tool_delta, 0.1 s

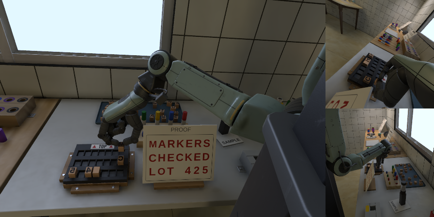R -91 413 434, 6 98 -17, -100 5 -6, 2, tips 23 42 129, 24 71 131, 8 54 76, -14 52 67. Base. Camera 470, 4 54 84, 100 -8 0

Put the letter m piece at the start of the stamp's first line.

R498500510500499499498t501508496i501493497m500500500r500500500 B500500500
